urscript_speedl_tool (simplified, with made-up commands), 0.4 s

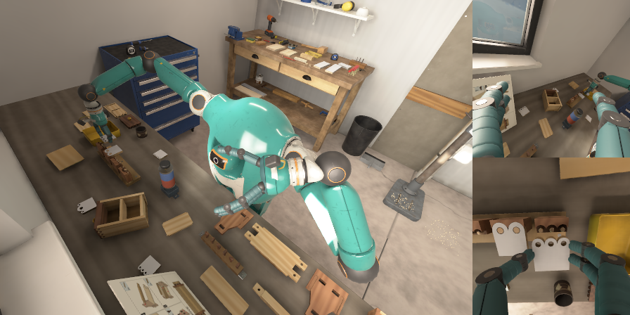R -572 730 845, 1 100 0, -75 1 66, 51, tips 0 -34 145, 12 34 146, -12 34 146. L 5 380 324, -96 29 5, -5 -33 94, 126, tips 0 75 145, 12 -74 147, -12 -74 147. Base. Camera 1673, 6 69 72, 100 -9 0

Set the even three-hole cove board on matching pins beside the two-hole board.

right: speedl(in_tool([0.026, 0.005, 0.032, -0.01, 0.02, 0.02]), a=5)
right: rq_move(183)
right: set_thumb([0.000, 0.000, 0.000])
right: set_index([0.000, 0.000, 0.000])
right: set_middle([0.000, 0.000, 0.000])
left: speedl(in_tool([0.000, 0.000, 0.000, 0.00, 0.00, 0.00]), a=5)
left: rq_move(0)
left: set_thumb([0.000, 0.000, 0.000])
left: set_index([0.000, 0.000, 0.000])
left: set_middle([0.000, 0.000, 0.000])
set_base([0.000, 0.000, 0.000])
